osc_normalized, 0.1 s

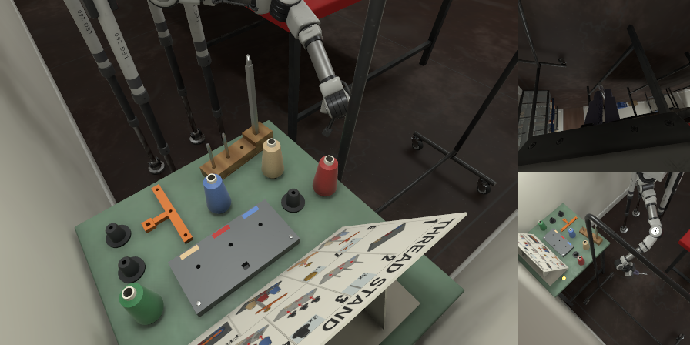R 728 271 642, -30 65 -70, -91 -42 1, 6. Base. Camera 1135 -504 1379, -46 41 -79, 72 69 -7

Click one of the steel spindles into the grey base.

[0.000, 0.000, 0.032, 0.000, 0.000, 0.000, 1.00, 0.000, 0.000, 0.000]
